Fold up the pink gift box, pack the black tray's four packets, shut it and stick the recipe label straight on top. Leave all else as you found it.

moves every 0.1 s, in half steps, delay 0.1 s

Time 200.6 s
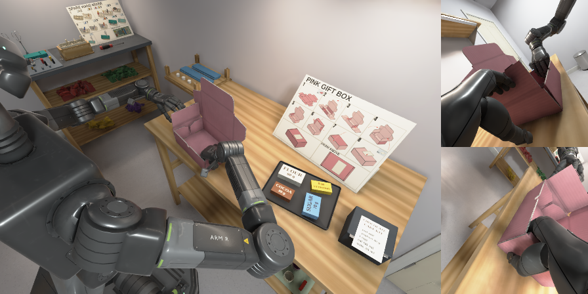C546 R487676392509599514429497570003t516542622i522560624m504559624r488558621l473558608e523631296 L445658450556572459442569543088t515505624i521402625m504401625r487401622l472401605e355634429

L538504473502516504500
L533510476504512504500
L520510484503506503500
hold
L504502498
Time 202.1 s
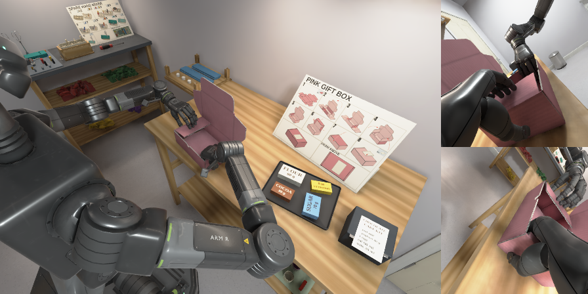C546 R487676392509599514429497570003t516542622i522560625m504559624r488558621l473558608e523631296 L457664440540583460442556559066t515493624i521412626m504411625r488412622l473410608e367632429

L503506500509504508500t500503500i500501500m500501500r500501500l500501501
Li500499500r500499500
L500502500500500503500l500498500
Lm501501501
hold
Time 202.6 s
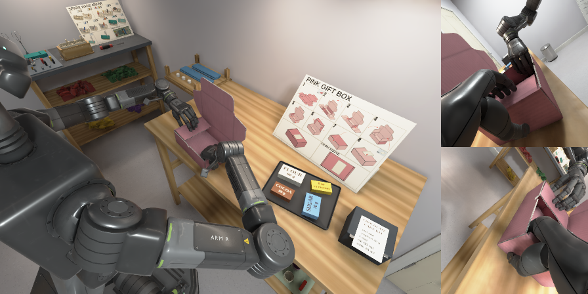C546 R487676392509599514429497570003t516542622i522560625m504560624r488558621l473558608e523631296 L457665440534587463440550563066t515493624i521413625m504412625r488412622l473410609e368631430

hold
L503502500501500501500t500499500m500501500
L510504495510504509500t500493500i500506500m500500499r500506500l499504500e510482507
L517508491521508519500t500488500i500511500r500512500l499510500
L518510489528508523500t500488500i500499500r500512500
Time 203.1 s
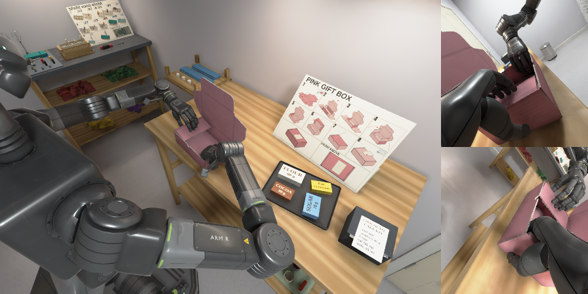C546 R487676392509599514429497570003t516542622i522560625m504560624r488558621l473558608e523631296 L458665440530589467439545566060t515490624i521416625m504412625r488416622l473415610e370628431

L512516490529504524500t500490500r500512500l500505498
L505518494527500524500t500502500i500502500r500499500l500498499
L503520497525500523500t500496499i500509499m500502500
L503518500522500520500
L501514501519500518500t500494499m500503500r500501500l500501500
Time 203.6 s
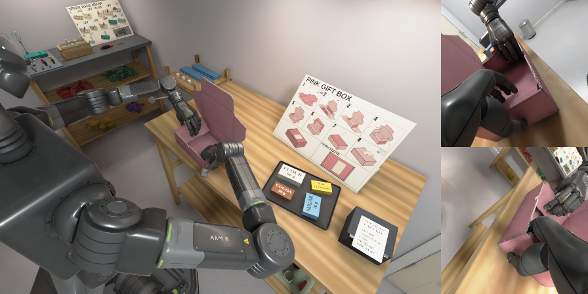C546 R487676392509599514429497570003t516542622i522560625m504560624r488558621l473558608e523631296 L459669439511599488435516574050t515482624i521420625m504413625r487422622l473419609e372623432

L500510503516500515500i500504500m500503500l500502500
L499510504513500512500t500496500i500504500l500503500
L499508504509500508500i500504500m500502500r500501500
L499508504506500505500t500497500m500502500l500502500
L497506506t500497499i500503500m500503500r500501500l500502500
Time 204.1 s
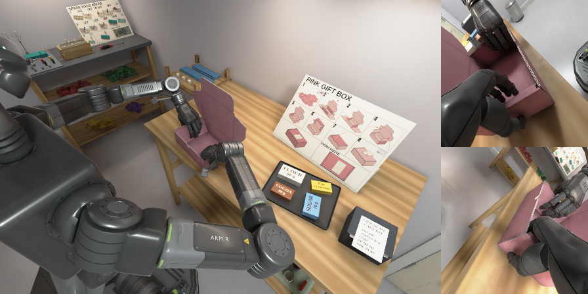C546 R487676392509599514429497570003t516542622i522560625m504560624r488559621l473558608e523631296 L458672440501600499434501575041t515477624i521425625m504417625r488423622l473422609e374620433

L496506507i500503500l500502500
L496504507t500498500i500504500m500502500r500501500l500502500
L495502506t500498500r500501500
L496500507m500501500l500501500
Lt500498500i500504500m500502500r500501500l500502500
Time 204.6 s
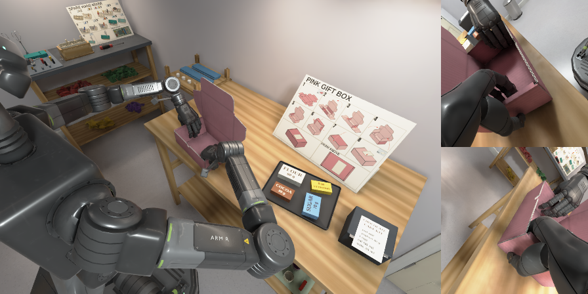C546 R487676392509599514429497570003t516542622i522560625m504560624r488559621l473558608e523631296 L457672441500600500434500575035t516473623i521427625m504420625r488424622l473425609e374621433

L499500504
Lt500498500i500505500r500501500
R500500500500500500500 L500500500t500497500i499506499m500502500r500501500l500502500
Lt500495499i499507499m500503500r500502500
Lt500495499i500507499
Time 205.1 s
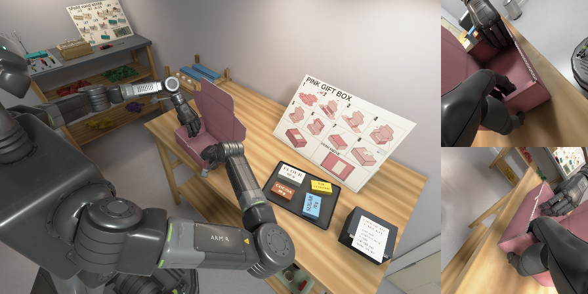C546 R487675392509599514429496570003t516542622i522561625m504560624r488559621l473558609e523631296 L457673441500600500434500575029t516470623i521428625m504422625r488426622l473427609e373621433

Lt500494499i500507499m500503500r500502500l500502500
Lt500493499i500508499m500503500r500502500
R500506497 L497498500t501492498i499509498l500502500
R501518496497500497500 L496498502t501490497i499511497m500503499r500502499l500502500
R503526494494502497500 L493498502t501489496i500512497m500503499r500502499l500503500
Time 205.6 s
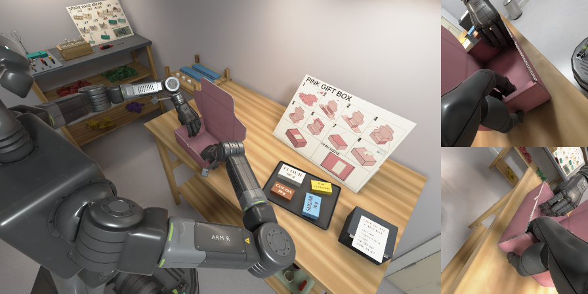C546 R487676392509599514429496570003t516542622i522561625m504560624r488559621l473558609e523631296 L457673441500600500434500575024t516467623i521430625m505427625r488428622l473430609e373621433

R501526493 L494498503t501488496i500512497
R503526494 L497498503500498500500i500513497m500502500
Lt501488496i499514497r500502500
Lt502486496i499515497m500503500
R503526494496500499500 Lt502485495
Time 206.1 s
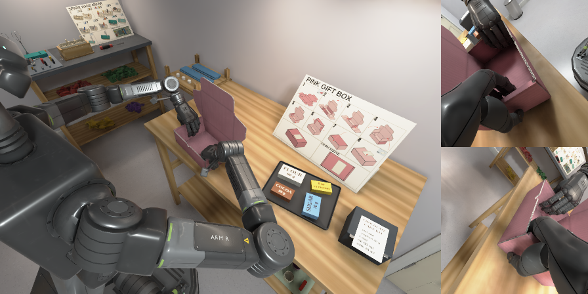C546 R487676392509599514429497570003t516542621i522561625m504560624r488559621l473558609e523631296 L456672442500600500434500575021t515466623i521430626m505429624r488430621l473432609e373621433

Lt502483494i500517496m500504499r500503500l499501500
Lt502482493i500518495m500505499
Lt502481493i500519495l500501500
Lt503479492i499519494r500504499l500501500
hold
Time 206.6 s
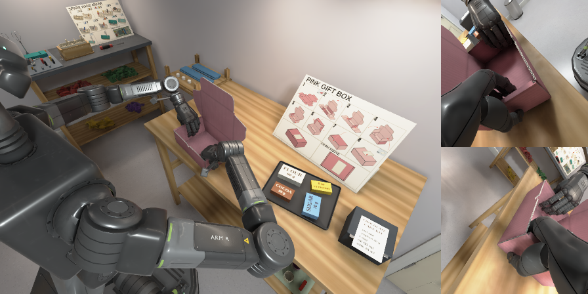C546 R487676392509599514429497570003t516542621i522561625m504560624r488559621l473558609e523631296 L456672442500600500434500575020t516466623i521431626m505430625r487430622l472433609e373621433

Lt503477491i499520494m500506498l500501500
Lt503476490i499521494
Lt503475489i499521493m500506498r500504499l500501500
Lt503474488i499521493m500506498l500501500
Lt504474488i500521493r501503499l500501500
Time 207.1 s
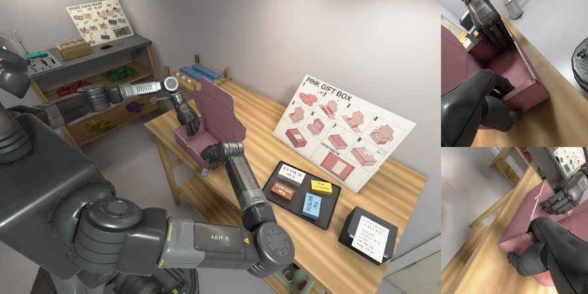C546 R487676392509599514429497570003t516542621i522561625m504560624r488559621l473558609e523631296 L456672442500600500434500575013t515463622i520435625m504433624r487433621l472435609e373621433

hold
Lt504474488i499519493m500504499r500502500l500502500
Li499514495m500504500
Lt504476488i499515494m500503500r500502500l500502500
Lt504475488i499517494r500502500l500502500
Lm500503499r500502500l500502500
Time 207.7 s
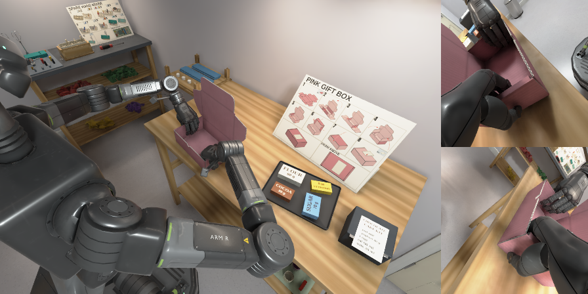C546 R487676392510599514429497570003t516542621i522560625m504560624r488559621l473558608e523631296 L456672443500600500433500575004t515459622i521440625m504438623r488437620l472437609e372621433

L505502494r500502500
L504508496r500502500
L504514496i500517493l500502500
L504516496
L504520496
hold
